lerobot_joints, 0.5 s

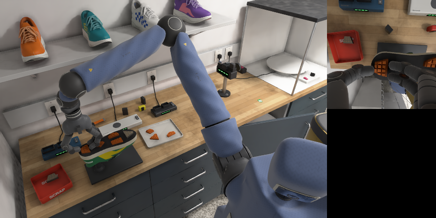R joints -16 137 21 110 -70 41 -65, 642 -474 950, 0 1 -100, -95 -31 -1, 32, tips 0 -29 158, 15 26 160, -15 27 160. Torso joints 372. Base. Camera 415 305 1680, -13 -79 -59, -98 19 -4
{"j1.pos": -15.7, "j2.pos": 137.3, "j3.pos": 20.8, "j4.pos": 109.7, "j5.pos": -69.6, "j6.pos": 41.0, "j7.pos": -65.1, "grip.pos": 21, "thumb_x.pos": 0.0, "thumb_y.pos": -28.6, "thumb_z.pos": 158.4, "index_x.pos": 15.2, "index_y.pos": 26.2, "index_z.pos": 160.0, "middle_x.pos": -15.2, "middle_y.pos": 26.5, "middle_z.pos": 160.2, "t1.pos": 371.9, "forward.pos": 0.0, "left.pos": 0.0, "turn_left.pos": 0.0}

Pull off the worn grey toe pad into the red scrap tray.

{"j1.pos": -12.8, "j2.pos": 136.6, "j3.pos": 20.5, "j4.pos": 110.5, "j5.pos": -72.1, "j6.pos": 42.1, "j7.pos": -58.9, "grip.pos": 21, "thumb_x.pos": 0.0, "thumb_y.pos": -28.0, "thumb_z.pos": 158.6, "index_x.pos": 15.2, "index_y.pos": 26.3, "index_z.pos": 159.9, "middle_x.pos": -15.2, "middle_y.pos": 26.4, "middle_z.pos": 160.1, "t1.pos": 371.9, "forward.pos": 0.0, "left.pos": 0.0, "turn_left.pos": 0.0}
